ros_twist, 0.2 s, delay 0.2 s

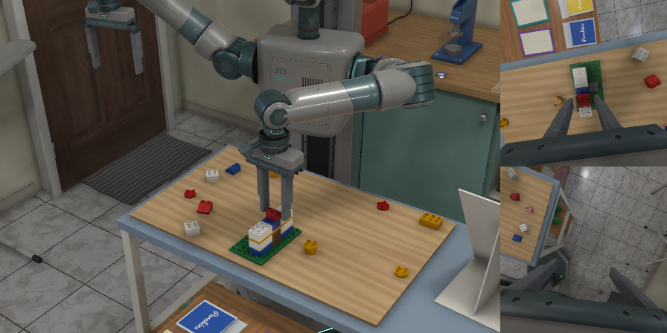R 420 -432 270, 0 0 -100, 0 -100 0, 128. L 681 146 98, 0 0 -100, -25 -97 0, 50. Base. Camera 1887 648 1009, -78 -36 -52, -41 91 -3

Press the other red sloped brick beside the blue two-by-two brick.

right_twist: {linear: {x: 0.000, y: 0.002, z: 0.001}, angular: {x: 0.00, y: 0.00, z: 0.00}}
right_gripper: {position: 0.128}
left_twist: {linear: {x: -0.050, y: -0.198, z: 0.015}, angular: {x: -0.01, y: 0.00, z: 0.33}}
left_gripper: {position: 0.050}
cmd_vel: {linear: {x: 0.000, y: 0.000}, angular: {z: 0.00}}
